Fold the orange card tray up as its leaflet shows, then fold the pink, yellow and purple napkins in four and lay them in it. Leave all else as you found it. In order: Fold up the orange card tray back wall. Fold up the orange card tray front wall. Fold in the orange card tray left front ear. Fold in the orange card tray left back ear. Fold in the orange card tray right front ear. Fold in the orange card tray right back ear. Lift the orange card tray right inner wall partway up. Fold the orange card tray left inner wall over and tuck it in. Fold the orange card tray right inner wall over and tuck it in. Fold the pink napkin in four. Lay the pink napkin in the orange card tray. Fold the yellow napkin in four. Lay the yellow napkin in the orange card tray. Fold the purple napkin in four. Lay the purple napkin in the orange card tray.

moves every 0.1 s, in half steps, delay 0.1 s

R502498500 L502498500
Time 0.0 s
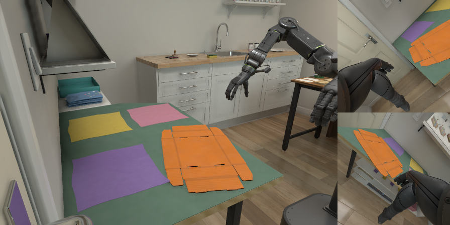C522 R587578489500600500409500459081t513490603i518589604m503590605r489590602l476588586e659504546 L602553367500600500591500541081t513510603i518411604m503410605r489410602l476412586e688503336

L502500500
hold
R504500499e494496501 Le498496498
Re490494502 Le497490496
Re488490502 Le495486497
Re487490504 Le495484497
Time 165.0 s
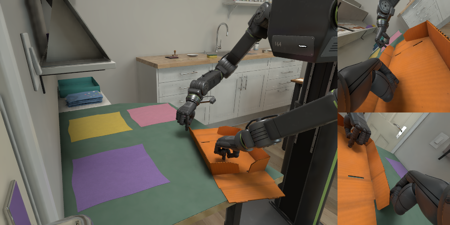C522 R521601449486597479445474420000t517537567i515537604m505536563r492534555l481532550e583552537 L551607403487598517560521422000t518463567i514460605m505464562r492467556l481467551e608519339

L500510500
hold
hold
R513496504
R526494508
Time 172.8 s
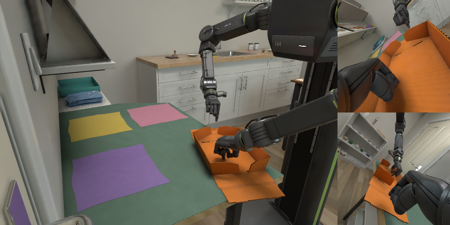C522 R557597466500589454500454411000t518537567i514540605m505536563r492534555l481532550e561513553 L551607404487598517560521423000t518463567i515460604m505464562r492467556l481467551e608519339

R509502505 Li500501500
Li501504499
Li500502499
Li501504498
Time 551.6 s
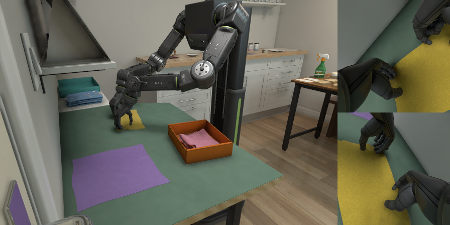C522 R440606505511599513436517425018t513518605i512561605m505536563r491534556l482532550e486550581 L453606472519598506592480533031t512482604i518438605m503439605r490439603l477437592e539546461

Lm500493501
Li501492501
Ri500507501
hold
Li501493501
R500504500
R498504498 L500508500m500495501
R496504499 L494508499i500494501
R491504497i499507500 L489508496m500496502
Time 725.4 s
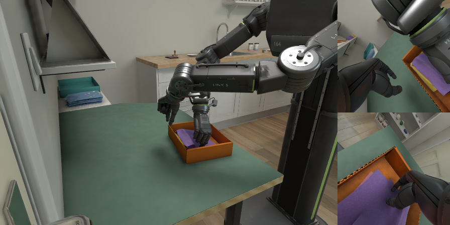C522 R533604425474596513528521406009t512524605i513555605m506536562r491534556l482533550e552537510 L504579423483598496529501404011t513478605i513444606m506464562r492466556l482468550e587527384

R515498508
R515500508
hold
R509500503
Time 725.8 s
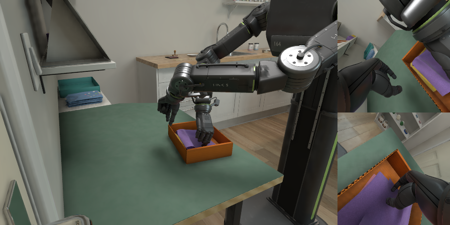C522 R535604426474596513528521406009t512524605i513555605m506536562r491534556l482533550e553537511 L504579423483598496529501404011t513478605i513444606m506464562r492466556l482468550e587527384

hold
Ri500499501
hold
hold
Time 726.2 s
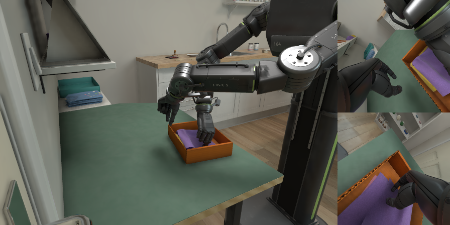C522 R536604426474596513528521406009t512524605i512555605m506536562r491534556l482533550e553538512 L504579423483598496529501404011t513478605i513444606m506464562r492466556l482468550e587527384

hold
hold
Ri500499499
hold
R500500502
hold
Ri500501500
R502498502
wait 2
R504500501
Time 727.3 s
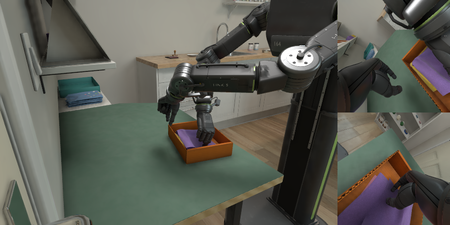C522 R536604427474596513528521406009t512524605i513554605m506537563r491534556l482533550e553537512 L504579423483598496529501404011t513478605i513444606m506464562r492466556l482468550e587527384

R507500503500502500500
R511498504
R513498506
R515498508
R517500507
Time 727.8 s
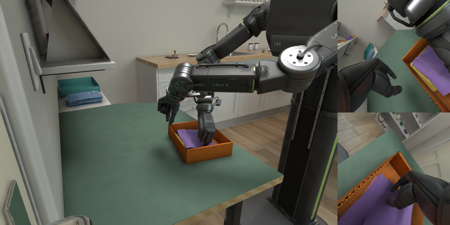C522 R537604427474596514528521406009t512524605i513554605m506537563r491534556l482533550e553538513 L504579423483598496529501404011t513478605i513444606m506464562r492466556l482468550e587527384

R515500508
R515498506
R513498506i500501501
R511498504
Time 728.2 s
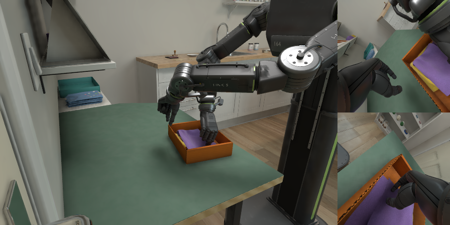C522 R539604428474596514528521406009t512524605i513554605m506537563r491534556l482533550e554538514 L504579423483598496529501404011t513478605i513444606m506464562r492466556l482468550e587527384

R509500503
hold
Ri500499500
hold
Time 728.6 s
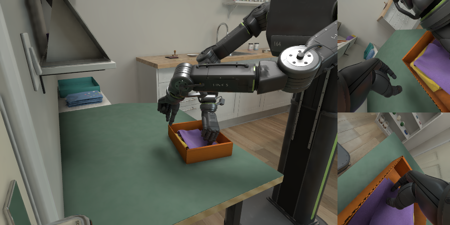C522 R541604429474596514528521406009t512524605i513554605m506537563r491534556l482533550e554539515 L504579423483598496529501404011t513478605i513444606m506464562r492466556l482468550e587527384

Ri500499499
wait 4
R502488500 L507498503
R502474502498500498500 L511500506
R503458506494498499500e487480516 L516500511
R504448511491498497500 L520502513
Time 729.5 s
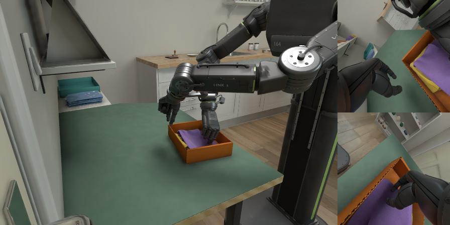C522 R541601429475596513528520406009t512524605i513554605m506537563r491534556l482533550e554538515 L504579423483598496529501404011t513478605i513444606m506464562r492466556l482468550e587527384

R510446521489498496500 L523502516
R514448532487500496500 L523504516e508504488
R519450539485500494500 L523502516e506504489
R520452543485500494500 L523502516
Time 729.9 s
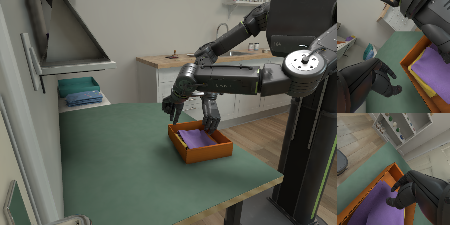C522 R542592433476597506529513405009t512524605i513554605m506537563r491534556l482533550e552534522 L508580426483598495529500404011t513478605i513444606m506464562r492466556l482468550e589529382

R520454543485500494500 L523502516
R519456541487500494500 L523504514
R516462534489500496500 L518502513
R513470526491500497500 L516502511
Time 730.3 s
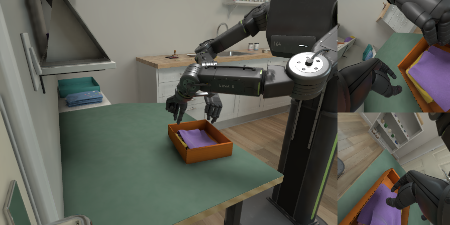C522 R545584440479598497529503404009t512524605i513554605m506537563r491534556l482533550e554531534 L511581429483598495529500404011t513478605i513444606m506464562r492466556l482468550e591530380

R509482515
R505492507498500498500
hold
hold
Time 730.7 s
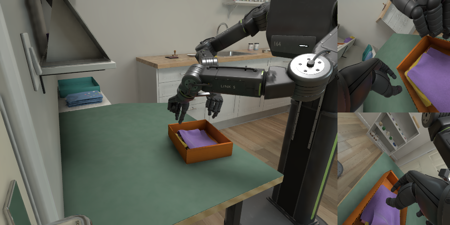C522 R546582442480598494529500404009t512524605i513554605m506537563r491534556l482533550e555529539 L513581430483598495529501404011t513478605i513444606m506464562r492466556l482468550e592531379

L502498500498500500500
hold
hold
L511506502500500498500
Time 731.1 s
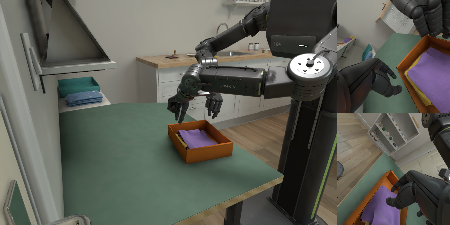C522 R546582442480598494529500404009t512524605i513554605m506537563r491534556l482533550e555529539 L513581430483598495529500404011t513478605i513444606m506464562r492466556l482468550e592531379

L517514505498500498500
L528526509495500497500
L533534515495500495500
L533542517495500495500
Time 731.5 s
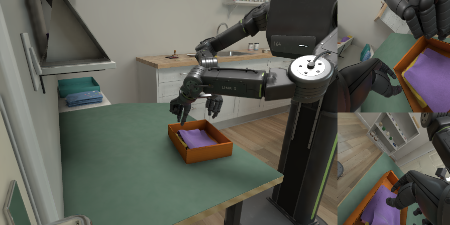C522 R546582442480598494529500404009t512524605i513554605m506537563r491534556l482533550e555529539 L515584431485599493529498404011t513478605i513444606m506464562r492466556l482468550e593532379

L529546515495500495500
L520542513497502496500
L514534510499500496500
L507520505
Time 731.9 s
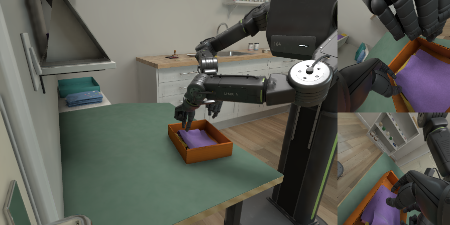C522 R546582442480598494529500404009t512524605i513554605m506537563r491534556l482533550e555529539 L520592433488599491528495404011t513478605i513444606m506464562r492466556l482468550e594535380

L505508503
hold
hold
hold
hold
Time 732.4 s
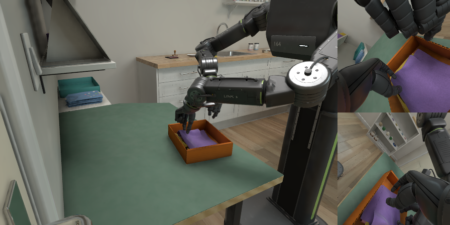C522 R546582442480598494529500404009t512524605i513554605m506537563r491534556l482533550e555529539 L520594434488599491529495404011t513478605i513444606m506464562r492466556l482468550e594536382

L502504500
L502508500
L502512502
L502512502
L502512502
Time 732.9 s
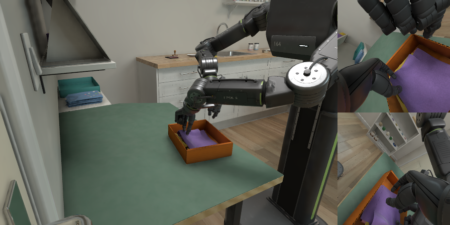C522 R546582442480598494529500404009t512524605i513554605m506537563r491534556l482533550e555529539 L520595434489599491529495404011t513478605i513444606m506464562r492466556l482468550e594537382

L502512502
L502512502
L502512502
L502512502
